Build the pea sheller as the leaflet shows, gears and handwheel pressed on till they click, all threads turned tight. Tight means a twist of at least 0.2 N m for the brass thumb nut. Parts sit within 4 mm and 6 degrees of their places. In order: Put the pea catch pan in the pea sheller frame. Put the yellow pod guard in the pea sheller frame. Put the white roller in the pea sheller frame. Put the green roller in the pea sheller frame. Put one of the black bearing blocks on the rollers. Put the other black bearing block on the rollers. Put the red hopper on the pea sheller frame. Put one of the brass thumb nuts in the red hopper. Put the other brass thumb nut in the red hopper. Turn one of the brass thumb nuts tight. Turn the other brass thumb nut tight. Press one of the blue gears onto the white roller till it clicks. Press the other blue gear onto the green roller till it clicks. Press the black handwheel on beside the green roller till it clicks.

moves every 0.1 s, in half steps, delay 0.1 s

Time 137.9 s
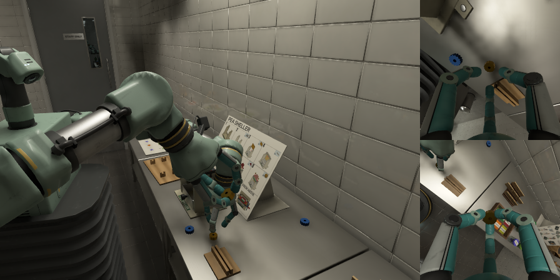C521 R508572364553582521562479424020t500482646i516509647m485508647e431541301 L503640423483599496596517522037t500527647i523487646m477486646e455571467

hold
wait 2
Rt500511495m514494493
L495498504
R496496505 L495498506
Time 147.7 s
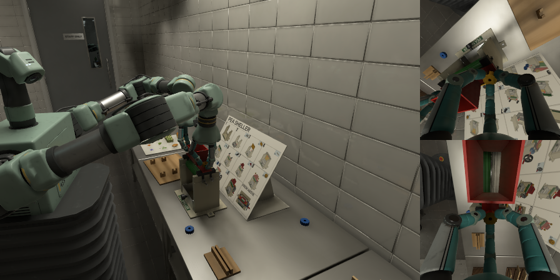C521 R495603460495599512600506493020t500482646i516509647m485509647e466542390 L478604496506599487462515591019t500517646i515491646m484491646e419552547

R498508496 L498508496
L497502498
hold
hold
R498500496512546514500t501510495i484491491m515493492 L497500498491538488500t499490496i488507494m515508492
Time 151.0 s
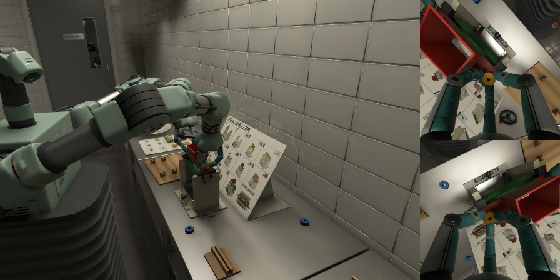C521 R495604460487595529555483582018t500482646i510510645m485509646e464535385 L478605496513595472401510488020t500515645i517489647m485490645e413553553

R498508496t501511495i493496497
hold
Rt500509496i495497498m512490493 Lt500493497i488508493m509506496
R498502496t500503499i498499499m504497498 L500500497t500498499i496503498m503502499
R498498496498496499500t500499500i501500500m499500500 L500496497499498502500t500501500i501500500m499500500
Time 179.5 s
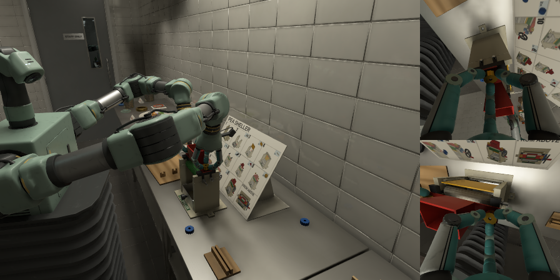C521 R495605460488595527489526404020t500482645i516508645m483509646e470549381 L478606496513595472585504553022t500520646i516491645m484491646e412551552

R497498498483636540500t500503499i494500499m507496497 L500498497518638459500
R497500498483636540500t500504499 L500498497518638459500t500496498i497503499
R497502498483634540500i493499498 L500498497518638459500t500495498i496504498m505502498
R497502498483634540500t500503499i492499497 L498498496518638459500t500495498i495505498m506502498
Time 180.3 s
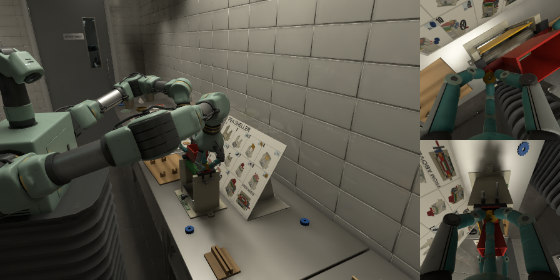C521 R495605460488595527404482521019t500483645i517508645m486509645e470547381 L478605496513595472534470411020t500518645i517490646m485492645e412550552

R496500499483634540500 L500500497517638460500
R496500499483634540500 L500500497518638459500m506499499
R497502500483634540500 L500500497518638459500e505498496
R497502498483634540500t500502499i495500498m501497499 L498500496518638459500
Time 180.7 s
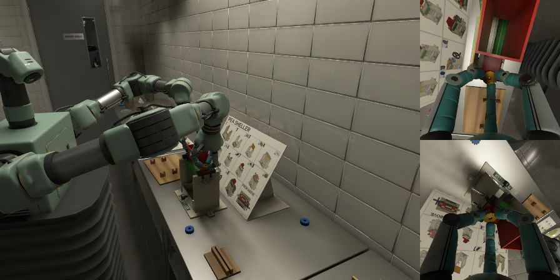C521 R495605460488595527457470585019t500482645i515509645m486509645e469546381 L478605496512595472451482415020t500517645i517491646m484494645e412550552

R497504498483636540500 L499502494517638460500m507498498
R497504498482628537500t500503499i500500501m501496499 L501502496518630463500
R497504498488590526500 L501502496512592474500t500500501i497502498m507498498
R496502499494546515500t500505498i500499500m500493499 L499502494
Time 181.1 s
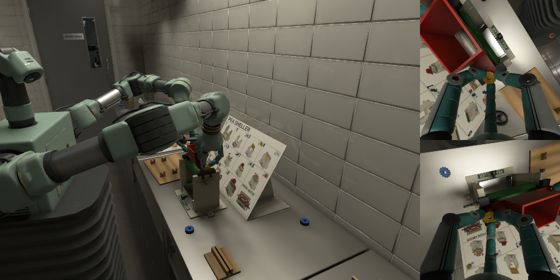C521 R495605460488595528538479590018t500481645i512509644m487510645e469545381 L478605496513595472402507479018t500517645i515493645m484493645e412549552

Lt500499500i497502499
hold
R494502498
Rt500504498m501496499 L499500494500500500500i498501499m505499499
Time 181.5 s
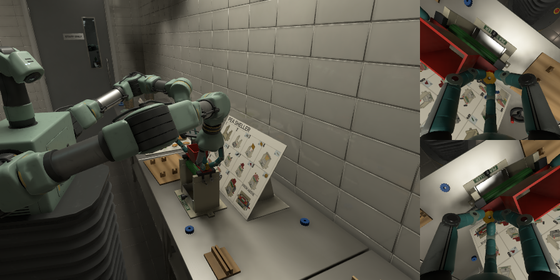C521 R495605460487595528557484581018t500481645i513508644m487510645e468544382 L478605496513595472401513500019t500518646i515492645m484493645e412549552

R494498498t500501500m500498500 L499498494t500499500i499501500m502499500
R494496498500498500500t500499500i501500500m499500500 L499496494t500501500i501500500m500499500
R495494496506490499500t500498500i502501500m498501500 L498494496494490501500t500502500i502499500m498498500
R495492496511474496500t500498500 L498494496489476504500t500503500i503498500m498498500
R496494495516440485500i502501500m499500500 L497494498484440515500i502499500
R498494496520408473500 L495492496481408528500e495502504
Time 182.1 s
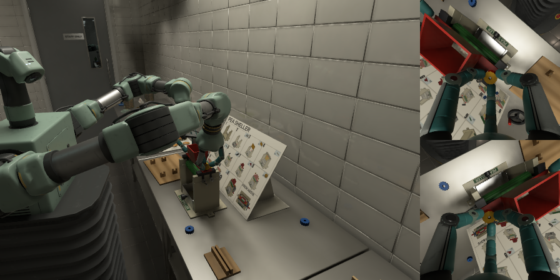C521 R495604460486594530549481585022t500479646i514509644m485512645e469545381 L478605496514594470401512491024t500521646i517491645m481492645e411550553

R498496496522384464500i502501501m498500500 L497494498480384537500e496500502
R497498498523376460500t500499500i504502502m496500501 L497494498479376542500
R497498498521374458500t500498500i505502502 L497496498479374542500
R497498498521374456500t500498501i504502502m496501502 L497496498480374543500
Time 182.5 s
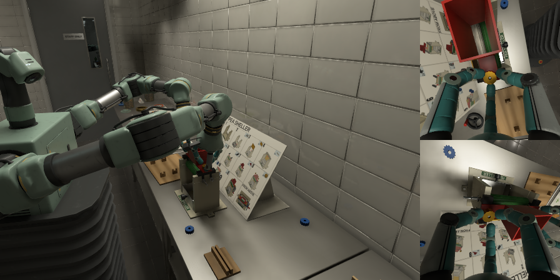C521 R495604460485593532480465592026t500478646i517510645m483511645e470547379 L478604496515593468429487431026t500521646i518491645m480491646e410550553

R497498498521374456500 L497498498480374543500t500501500
R497498498520374457500 L498498499480374543500t500502500i502498501m500498500e505498496
R498498496518374459500i501501500m499500500 L500498497480374543500m499498501
R498498499518376463500 L500496497480376543500t500502501i502498502m499498501
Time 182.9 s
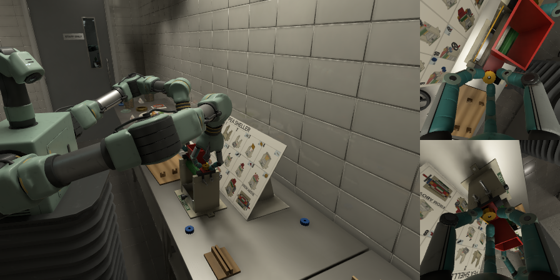C521 R495604460484593532416470545031t500476647i520511646m480512647e470549378 L478604496515593468502467406027t500523646i518490645m481490646e410551554

R498500499514384475500 L498498496482386541500i502498501m499498501
R499500502507392488500 L497498498485396536500
R498502503499396494500m498502501 L496498499485404534500
R498504506498398496500 L496496499486406532500e506496495
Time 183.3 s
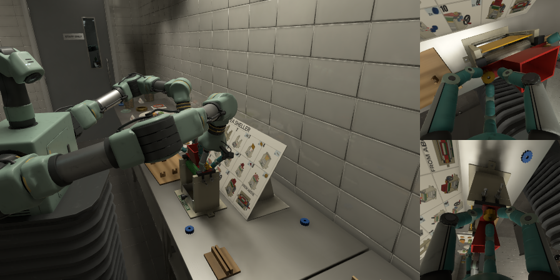C521 R495605460477594526404482478031t500476647i521512646m480511646e470550384 L478604496515594468568467434031t500524647i520488646m480488647e410551554

R498504503498400496500 L497496498486406532500
R497502500501422496500 L498496496485400534500
R497500498500454497500 L498498496484390538500
L498498496482380541500
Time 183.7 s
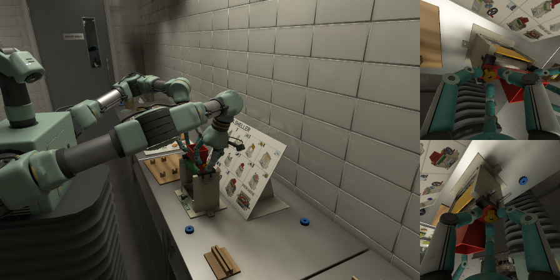C521 R495606461469595510429484432032t500476647i521512646m479512647e466551401 L478604496515593468597480487032t500524647i521488646m480488647e410550553

L498496496482376544500e505498496
L498496496482374541500
L498496496481374538500
L495500496486376529500
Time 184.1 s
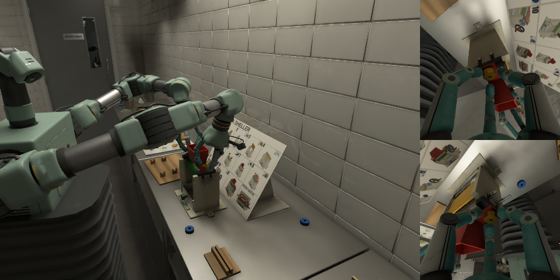C521 R496606460469595508432484429032t500476647i521512646m479512647e465551404 L478604496515594468581507559032t500524647i521488646m480488647e410550553

L495500496491380518500
L495502494498384509500m498500500
L494504491502386504500e512498491
L496506489502390504500e525508486
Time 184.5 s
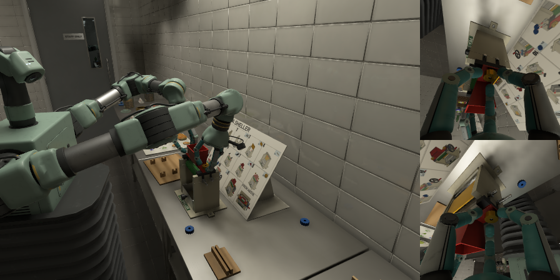C521 R495606461469595508432483429032t500476647i521512646m479512647e465551404 L478605496525594478520517596032t500524647i521488646m480488647e409549554

L498504493500418503500e528514486
hold
L498498499500486500500
hold
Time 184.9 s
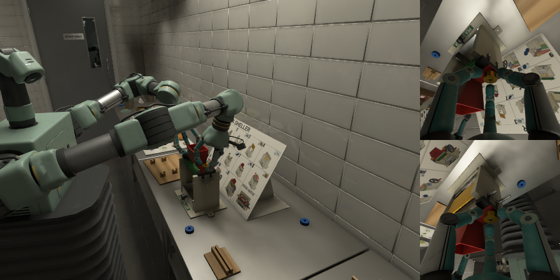C521 R496606461469595508432484429032t500476647i521512646m479512647e465551404 L478606495531595491477516596032t500524647i521488646m479488646e412550552

hold
hold
hold
R495498494
R493500492
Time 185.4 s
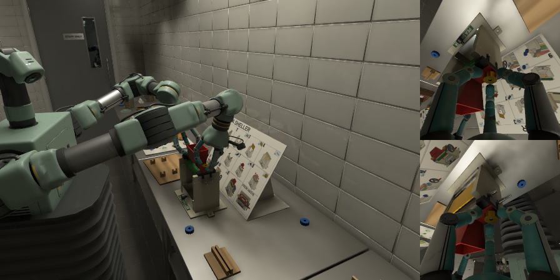C521 R495606461469595508432484429032t500476647i521512646m479512647e465551404 L478606495531595491477516596032t500524647i521488646m479488646e412550552

hold
hold
hold
Rt500504500i498498500m504498500 Lt500496500i498501500m503501500
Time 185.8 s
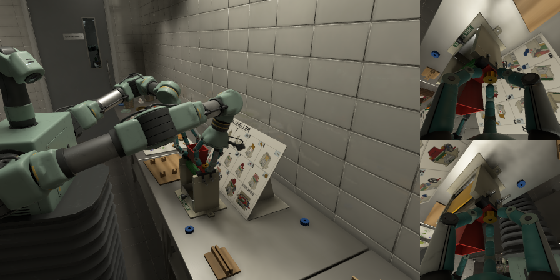C521 R495606460469595508432483429032t500476647i521512646m479512647e465551403 L478606495531595491477516596032t500524647i521488646m479488646e412550552

R496498495t500505500i496498500m505497500 L497498498t500495500i496502500m504502500
Rt500505500i496498500m505497499 Lt500495500i496502500m504502500
Rt500505500i496498500m505497499 Lt500495500i501500500m504503500
Rt500500499i496498500m501500500 Lt500496498i496503498m504502498
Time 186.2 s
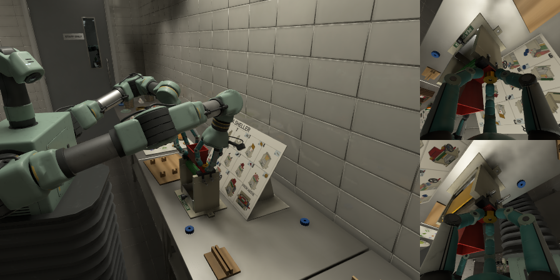C521 R495606460469595508432484429024t500480647i517510646m483510647e465551403 L478606495531595491477516596026t500520647i519489647m482489647e412550552

Rt500500499i496497500 Lt500494497i492505496m507504496
Rt500510496i490494495m512493494 L498500496t500493497i490506497m508505496
Rt500519492i481489488m522487487 Li491505497
Rt500521490i478487485m525486484 Lm508505497
Rt500521489i477487484m525486483
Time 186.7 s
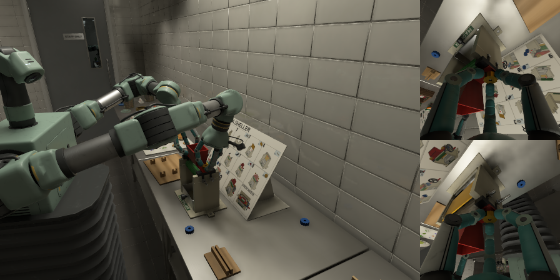C521 R495606460469595508432484429020t500482647i515509646m484509646e465551403 L478606495531595491477516596023t500519647i518490646m483490646e412551552

Rt500519490i478488485m522487485 Lm509505496
Rt500520489i477487484m523487485
Rt500523488i474485482m523488486
Rt500524487i473485480
Rt500524486i472484479m523488485
Rt500525485i472484478m524487484
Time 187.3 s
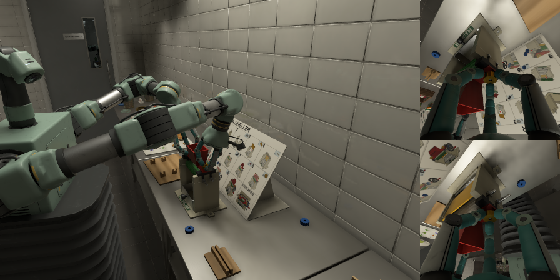C521 R495606460469595508432483429017t500483646i515508646m487506644e465551403 L478606495531595491477516596023t500519647i518490646m483490647e412551552

Rt500526485i471483477m525487484
R496500495500512497500t500526484i470482476m526486483 L500500497503510500500
R496500495500526497500 L500500497503526500500
R496502492500544497500 L500500500500544500500
R496502492498556499500 L500500500500556500500
R496502492500564500500t500527484m524485484 L500498500500564500500t500492496m511504495
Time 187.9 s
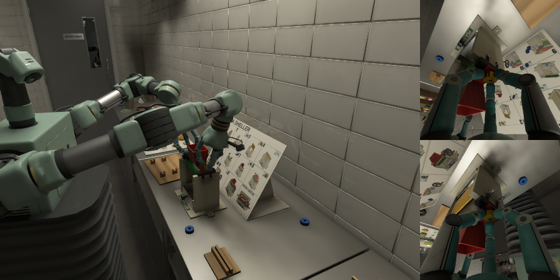C521 R495605460470595512423484438016t500483646i516507646m488508644e467551399 L478606496529595488489516598021t500519647i515490645m482491646e412551553

R493502492500568500500i469486476m523483483 L498498499501568498500t500492497i493506497m513504495
R492502494500568497500 L498498499500568500500t500491496i493507496m514503494
R492502494498568499500t500524485m524481481 L498498499500568500500i491508495m515503494
R491502496498568499500 L500498497500568500500t500490495i490509494m516503493
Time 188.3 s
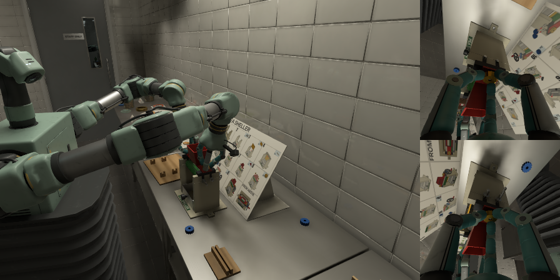C521 R495605460477595523405484472015t500485645i515505645m488509645e469550387 L478606496522595478528516595020t500517646i514489646m483493646e411553554

R491502496498570499500 L500498497500568500500t500489495i490510493m517504492
R492504497498570499500i468489477m523479481 L500498497500568500500t500488495i489512493m519503492
R492504497498570499500t500524486i470488478m526480478 L498498496500570500500i489514492m521502491
R492504497500570500500 L498498496500570500500t500487494i489516491m522501490
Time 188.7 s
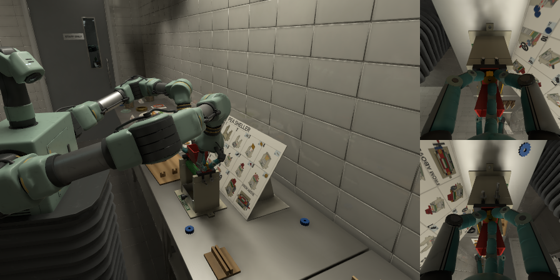C521 R495605460488595529402484512016t500485645i516503645m489512645e470548379 L478606496512595470563516576020t500517646i513487646m482495646e413554553

R491504498500570500500 L498500496500570500500t500486493i488517490m524501489
R491504498500570500500 L499500494500570500500
R491504498498568499500 L499500494500568500500t499484492i488520489m524502489
R491504498501560498500e495482504 L498500496502560501500t499483491i486519488m520505490
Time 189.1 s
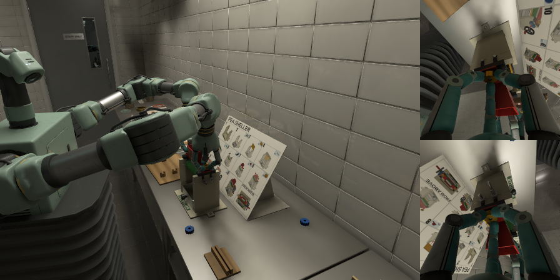C521 R495605460501595532415484550017t500485645i517501645m492514645e470546375 L478606496499595468588516544018t500517646i512488646m486492644e417553550

R493504500501550498500 L498502496502550501500i486519488m515505494
R494504498500532500500 L498502496503532500500
Lt500481490i485520486m516506493
L498502496503506500500t500480489i484521485m517506492
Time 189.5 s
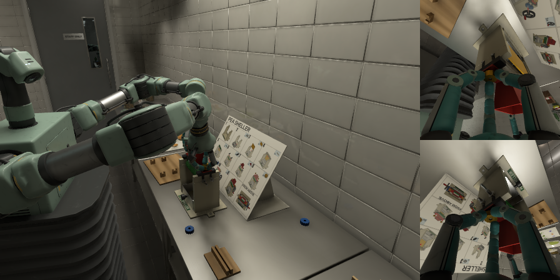C521 R495605459510595530434484574017t500485645i517500644m493516645e468543374 L478606496489595469597516516017t500518646i513489646m489492643e421551546

Lt500479489i483522484m518506491
Lt500478488i483523483m519507491
Rt500523486i472489480m525479479 Lt500482491i483518486m515506493
R497500500t500517490i478492486m519482484 L497500498503496500500t500493497i494507496m506502498
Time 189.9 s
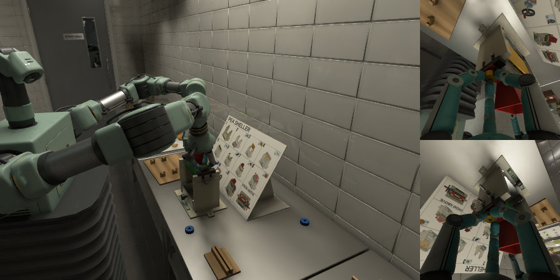C521 R494605459511595530436484575016t500485645i516499644m492516645e468542374 L478606496489595470598516514016t500518646i513489646m489492643e422551545

R497496500t500503497i492500496m505491495 L495496496503490500500t500501500i501500500m499500500
R497494500501492498500t500492501i505507502m492499501 L495494496503484500500t500502500i502499500m498499500
R498490499505480496500t500491502i507509503m489501502 L495492496501480498500t500503500i503499500m497498500e496494502
R500490497507452498500t500491502i508510503m487501503 L497490498500478500500t500503500i504498500m496497501
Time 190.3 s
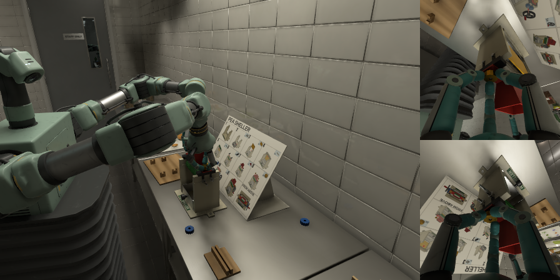C521 R494605459510595530435484575019t500483645i517500644m492515644e468542374 L478605496490595470597516519019t500520647i514488646m488492643e421551546

R501494496506424499500t500496501i502511502m490497502 L497490498500478500500m498498501
R501498496503404500500t500499500i499506500m496496500 L497492498500482500500t500502499i504499500m497498501
R504498498503396500500t500501500i498502500m499497500 L498494496500488500500t500502500i504501501m495498502
R503498500502394501500 Lm495498502
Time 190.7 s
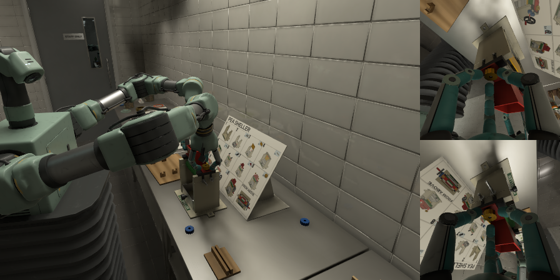C521 R495604459499594535412482544034t500475647i522513647m479513647e470546373 L478604496494595469594516531027t500523647i518486646m485490644e419550547

R502498501500396500500 Lm496499502
R499500502498398499500 Lm497499501
R498502503498398496500 Li501500500
R498504503498398496500
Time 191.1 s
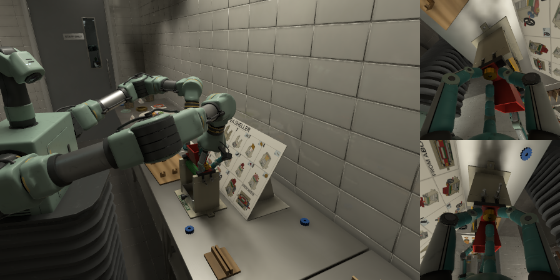C521 R495605459478594527403482484032t500476647i521512647m479512646e470549383 L478604496495595468593516533033t500525647i521487647m480488646e419550548

R499506502499400494500
R497504500501424496500
R497500498500456497500
hold
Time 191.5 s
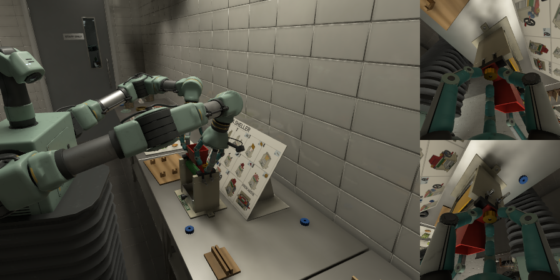C521 R495606460469595510427484434032t500476647i521512647m479512647e466551400 L478604496495595468593516533034t500525647i521487647m479487646e419550548

hold
hold
R497500498t500502500i498499500m501499500
Rt500506500i495497500m504498500
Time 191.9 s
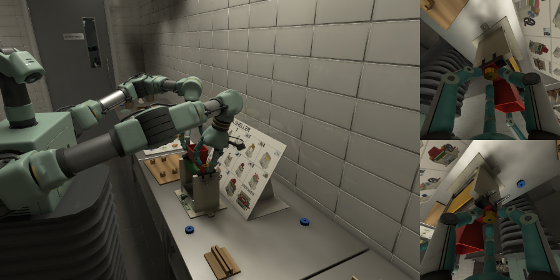C521 R495606460469595508432484429032t500476647i521512647m479512647e465551403 L478604496495595468593516533034t500525647i522487647m479487646e419550547

hold
R495500496t500506500i495497500m504498500
Rt500506500i495497500m501500500
Rt500505498i493496497m507496497
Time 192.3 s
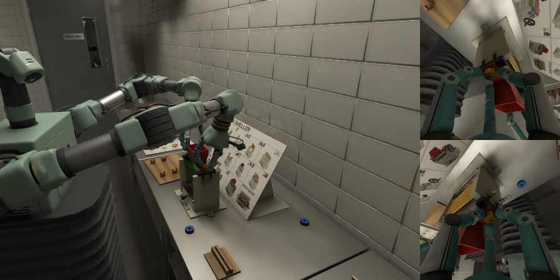C521 R496606460469595508432484429023t500481647i517510647m482510647e465551403 L478604496495595468593516533034t500525647i522487647m479487646e419550548

Rt500514492i481489488m519489489
Rt500523485i471483478m530483479
Rt500519489i476486483m525486484
Rt500517490i478488485m522488486
Rt500517491m522488487
R494498495501508498500
R495498494501520498500
